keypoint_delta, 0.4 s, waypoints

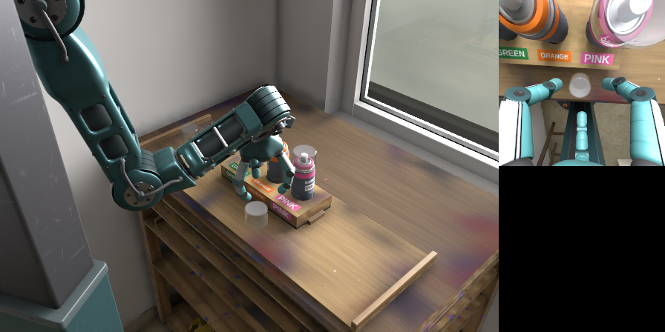R 12 658 828, 3 100 2, 25 1 -97, 71, tips 0 -43 152, 38 22 153, -38 22 152. Base. Camera 769, -1 59 81, 100 2 0

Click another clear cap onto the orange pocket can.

R489520496483502496507500494t500500500i500500500m500500500 B500500500
